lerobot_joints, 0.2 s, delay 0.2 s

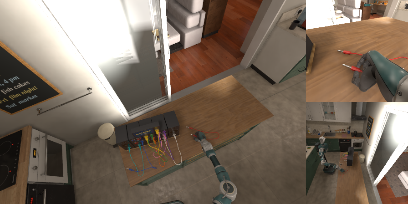R joints 72 58 -94 60 -94 20 -126, 704 -425 847, 34 44 -83, 80 -60 0, 2, tips 18 34 106, 19 57 108, 6 45 63, -10 42 56, -22 41 51. Torso joints 680. Base. Camera 323 -138 2213, 54 2 -84, -18 -97 -14
{"j1.pos": 71.9, "j2.pos": 58.1, "j3.pos": -93.7, "j4.pos": 59.6, "j5.pos": -94.0, "j6.pos": 20.0, "j7.pos": -125.7, "grip.pos": 2, "thumb_x.pos": 18.4, "thumb_y.pos": 34.1, "thumb_z.pos": 105.9, "index_x.pos": 19.0, "index_y.pos": 56.8, "index_z.pos": 107.8, "middle_x.pos": 6.4, "middle_y.pos": 44.6, "middle_z.pos": 62.8, "ring_x.pos": -10.3, "ring_y.pos": 42.0, "ring_z.pos": 56.3, "little_x.pos": -21.6, "little_y.pos": 41.4, "little_z.pos": 51.1, "t1.pos": 680.1, "forward.pos": 0.0, "left.pos": 0.0, "turn_left.pos": 0.0}

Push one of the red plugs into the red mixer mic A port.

{"j1.pos": 73.9, "j2.pos": 59.8, "j3.pos": -93.8, "j4.pos": 62.5, "j5.pos": -96.6, "j6.pos": 22.0, "j7.pos": -122.9, "grip.pos": 0, "thumb_x.pos": 19.2, "thumb_y.pos": 46.4, "thumb_z.pos": 100.7, "index_x.pos": 21.4, "index_y.pos": 44.8, "index_z.pos": 101.9, "middle_x.pos": 6.5, "middle_y.pos": 44.4, "middle_z.pos": 63.0, "ring_x.pos": -10.1, "ring_y.pos": 43.3, "ring_z.pos": 55.8, "little_x.pos": -21.2, "little_y.pos": 41.4, "little_z.pos": 51.0, "t1.pos": 680.2, "forward.pos": 0.0, "left.pos": -0.1, "turn_left.pos": 0.0}
